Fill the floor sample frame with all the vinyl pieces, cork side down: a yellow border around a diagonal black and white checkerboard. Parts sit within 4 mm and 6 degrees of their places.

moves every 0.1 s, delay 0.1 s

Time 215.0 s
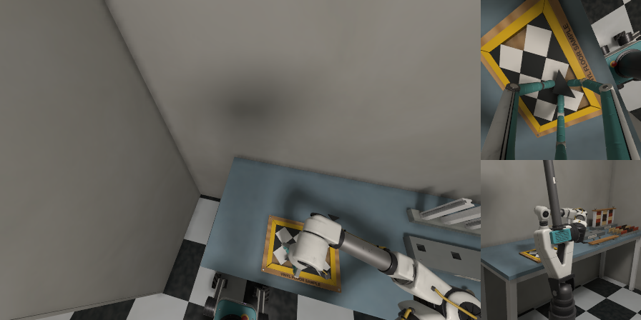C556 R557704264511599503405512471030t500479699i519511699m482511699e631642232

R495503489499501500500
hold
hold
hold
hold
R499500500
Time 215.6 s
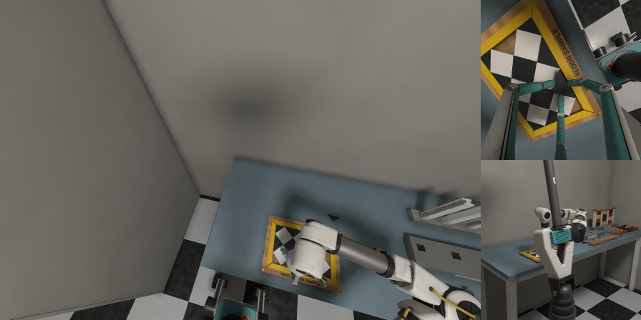C556 R556706260512599502405512472030t500479699i519511699m482511699e631643232

R498502500
R498504500500501500500
R498505499
R496504499
R494502498
hold
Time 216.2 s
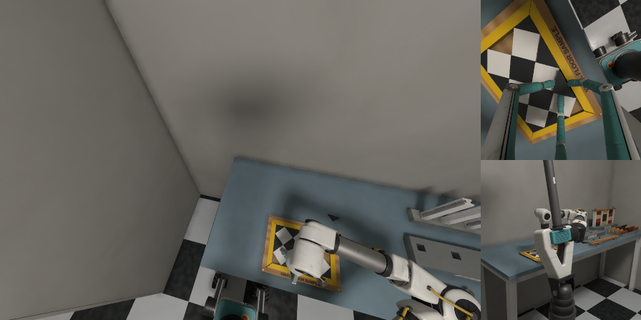C556 R555708260511599502404511473030t500479699i519511699m482511699e631644234

R496499499t500501500m502499499
Ri499499500m501500500
R498497500t500499500i501500500m499500500
Rt500499500i501501500m499501500
Rt500498500i502501500m498501500
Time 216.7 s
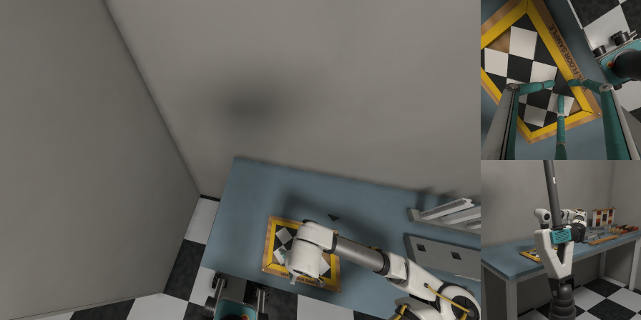C556 R554708260511599502404511473031t500478699i520511699m481511699e630643234

R499499499t500498500
Rt500498500m498501500
R499499499
hold
R501497499500498500500t500497500i502501500m498501500
R506493498500495500500
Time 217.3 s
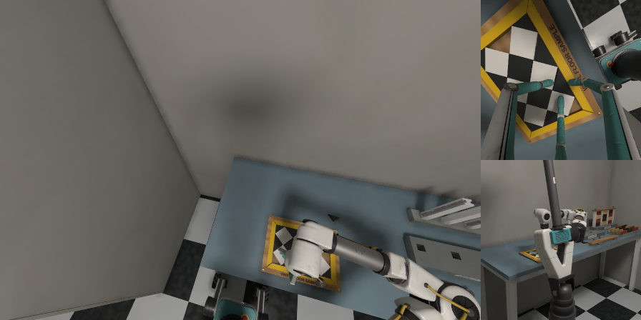C556 R554708260511599502404511473037t500475699i522512699m478512699e630643234

R516490497500491500500
R528488495499486500500i501501500
R544489493499480499500
R559492491499474499500
R570495490499470499500
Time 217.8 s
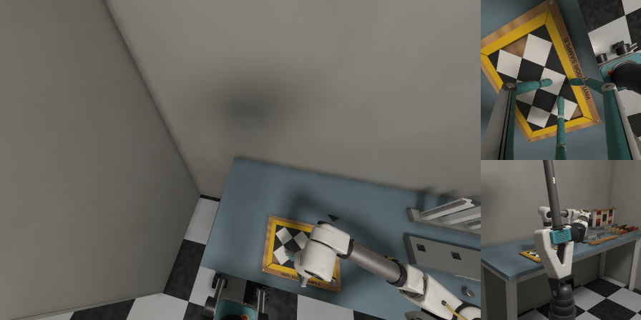C556 R566704259511599503411511455042t500472699i524514700m477513699e637646215

R575497489498467499500
R577498489498466499500
R577499489498465499500
R577499490498465499500
R577499490498465499500e489509438
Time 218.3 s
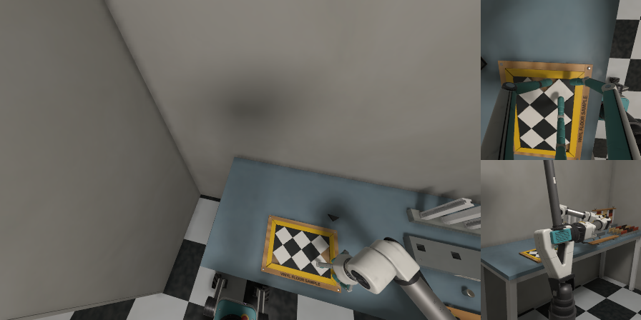C556 R594703255509599505438509422042t500472699i524514700m477513699e639651182

R577498490498466499500e488508451
R577498490498466499500e489507462
R578498489498466499500e491505472
R577499490498465499500e494505483
R578499490498465500500
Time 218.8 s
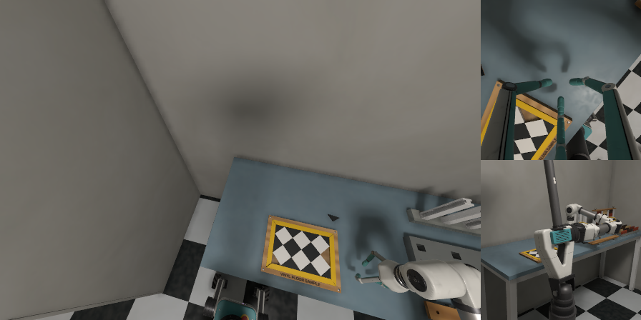C556 R627703251506600505483506402042t500472699i524514700m477513699e634654162

R577499490497465500500
R577499490497466500500
R577500490497466500500
R572502491497467500500
R565504492497470500500
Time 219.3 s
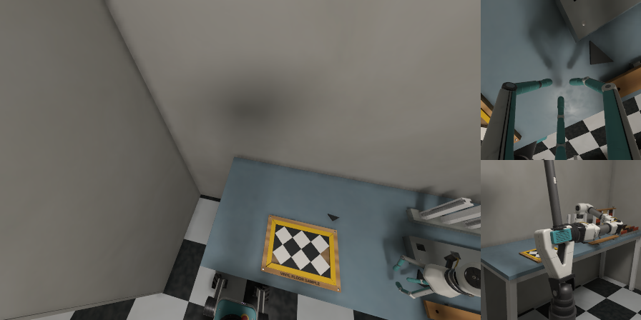C556 R660704247501600503532503405042t500472699i524514700m477513699e634654162

R552506493498476500500
R537506495499483500500
R524505497499489499500
R512502499
R505501499
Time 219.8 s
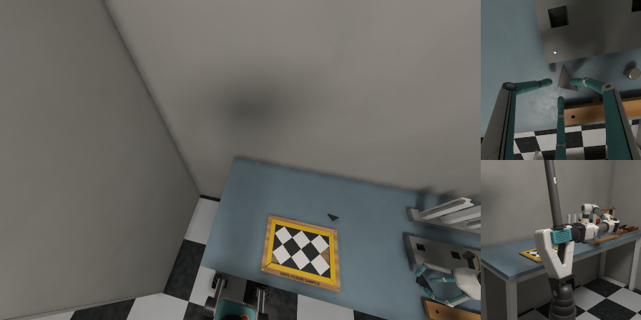C556 R682707244499600500562501421042t500472699i524514700m477513699e636653169

hold
hold
hold
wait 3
R499497500
hold
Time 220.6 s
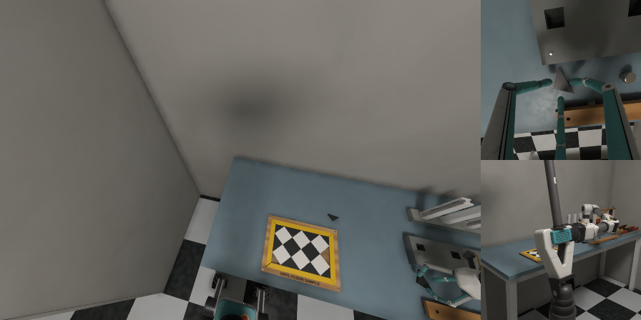C556 R683707244500600500562500422042t500472699i524514700m477513699e636653169

hold
hold
R498504499
R498510499
R498514499
R499513499
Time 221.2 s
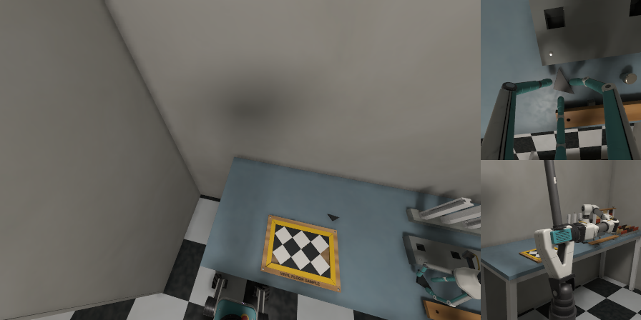C556 R683709244500600500562500422042t500472699i524514700m477513699e636653169

R499509499
Rt500503500i497498500m502499500
Rt500505500i496497500m504498500
Rt500505500i496497500m504498500
Rt500505500i495498500m504498500
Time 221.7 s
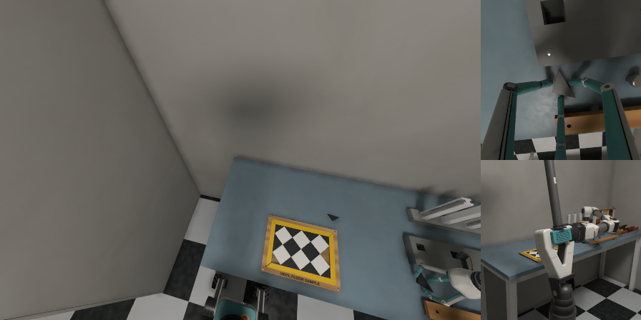C556 R683713244500600500562500422037t500475699i521512700m479512699e636653168

Rt500505500i495498500m504498500
Rt500500499i499500500m504498500
Rt500503499i496497498m504498499
hold
Rm502499499
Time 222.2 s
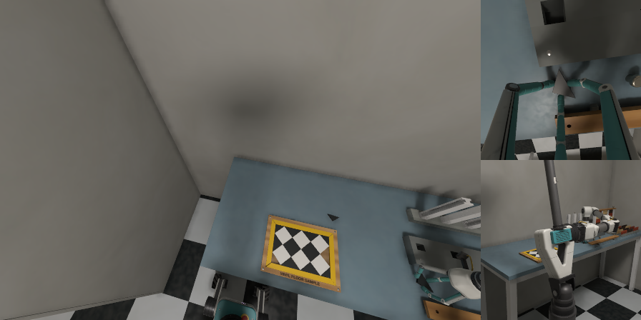C556 R683713244500600500562500422030t500479699i519511699m482511700e636653168

hold
Rm503498499
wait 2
R498491500
R498482500
R494473501
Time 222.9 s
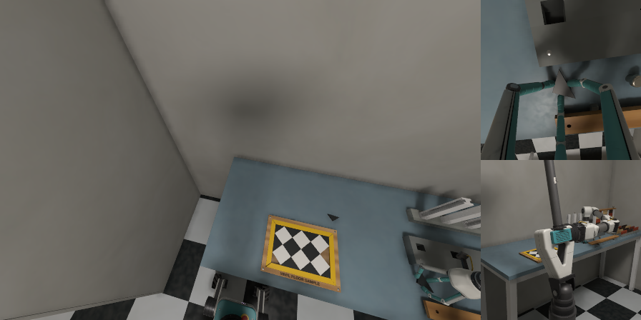C556 R683712244500600500562500422030t500479699i519511699m482511700e636653168

R486469502500501500500
R468466507499504501500
R450466512498506501500
R434474516498508502500e503501506
R426485518497508502500e503502506
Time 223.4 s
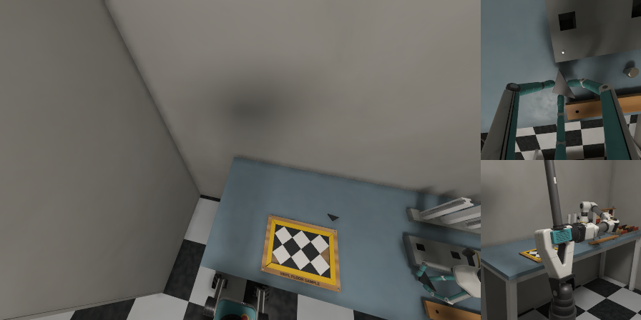C556 R675700246499600499560500420030t500479699i519511699m482510700e636652170

R423494518497509502500e502502507
R422497519497509502500e503500511
R421498518497509502500
R421499518497509502500
R422499519497509502500i497497499m504499498
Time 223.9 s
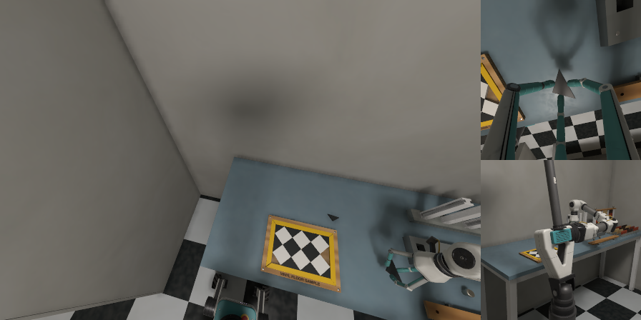C556 R643697254498600496549497413030t500479699i519511699m482510700e637653173

R422500519497509502500
R422502519498509503500
R423506518498508502500e504496537
R432512515498508502500
R442516513498507502500
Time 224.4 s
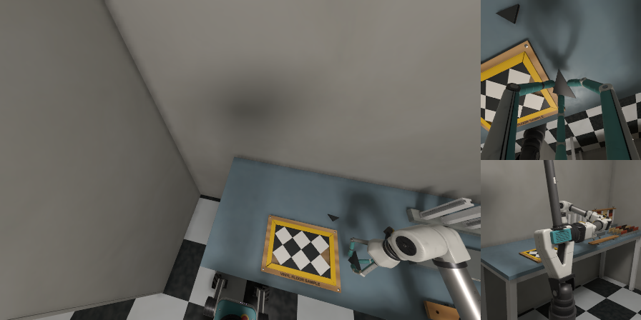C556 R610698262495600492538495408030t500479699i520511699m482511699e639651187

R458518509498506502500
R471516506
R484511503i496498499m502498500
R491506501500501500500
hold
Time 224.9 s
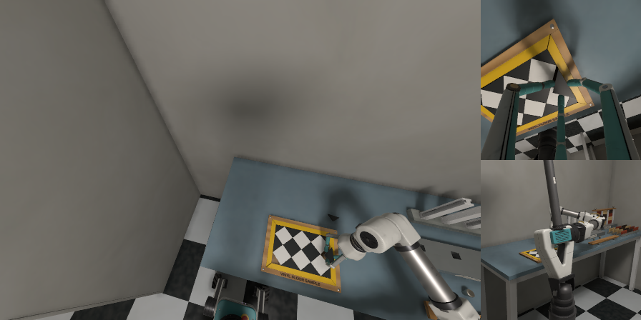C556 R593705266493599490531493405030t500479699i519511699m482511699e639651197

hold
hold
R499500499501500501500
R499502499
R498504499
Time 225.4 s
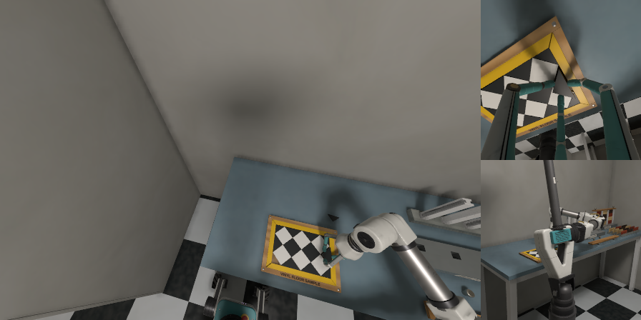C556 R592706266493599490530493405030t500479699i519511699m482511699e640651197

R499506500
R500504502
R502502503
R501500503
Rt500502499i497498499m503499499
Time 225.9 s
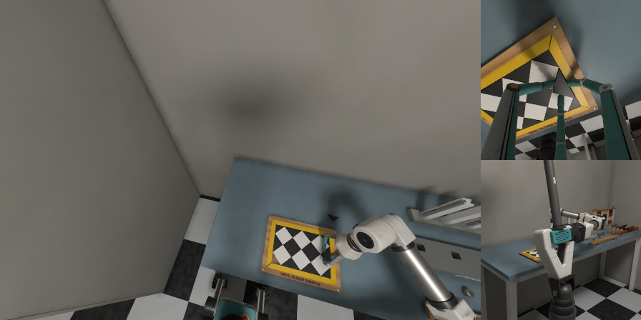C556 R593708267492599491530494405030t500479699i519511699m482511699e639652197

R499498500t500501500i499499500m501500500
R499497499t500499500i501500500m499500500
Rt500499500i501501500m498501500
Rt500498500i502501500m498501500
Rt500498500
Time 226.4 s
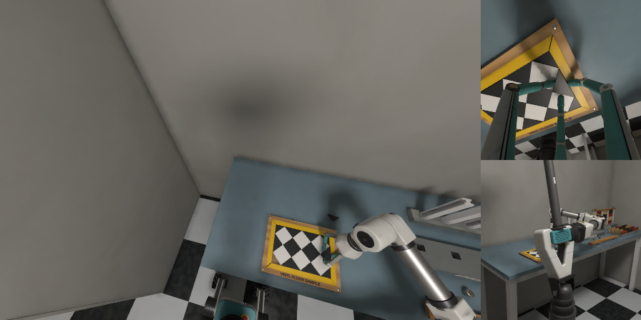C556 R593708268492599491530494405033t500478699i520512700m480511699e639652197

R499498500t500498500m499501500
Rt500498500
Rt500499500
R499497501500502500500t500503499i496498499m503498499
R501493505500504499500
R505490512500508498500t500501500i498499500m501499500
R511488522501512498500t500501500i498499500m502499500
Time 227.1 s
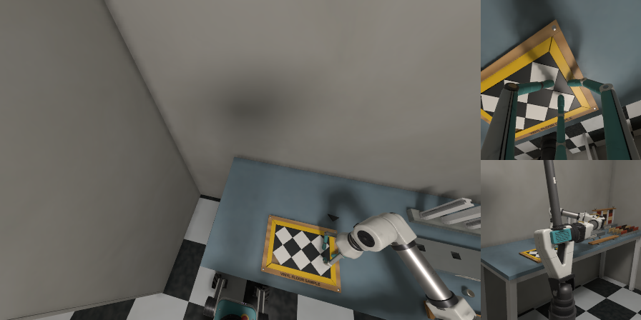C556 R593707268492599491529494404031t500478699i519511699m481511699e639652198

R517489534501517497500t500499501i501501501m499501501
R523491545502522496500e497493526
R527495554502526495500i502501500
R529499558503528495500m499500500
R528502556504527495500
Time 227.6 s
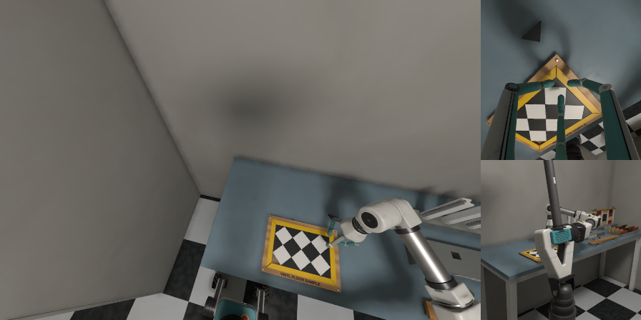C556 R603703286495600494499494400033t500477700i519511699m481511700e638649211

R525505550504525495500
R520506540504520496500
R515506529503515497500
R509505519502510498500
R505503510
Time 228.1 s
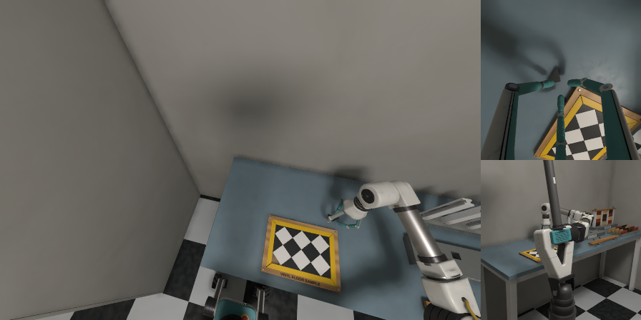C556 R613706305499600499468499405033t500477700i520512699m480511699e635649220

R501501504
hold
hold
hold
R499505499
R499510499
